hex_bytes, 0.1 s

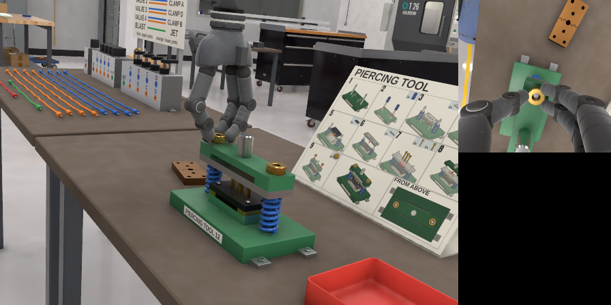R 0 208 902, 0 100 1, 73 0 69, 18, tips 0 -21 176, 15 19 177, -15 21 178. Base. Camera 360, 3 27 96, 99 -10 0

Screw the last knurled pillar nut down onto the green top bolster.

7FC8057FE8037FE8B7DC58007E580380081A80280081D801800800800
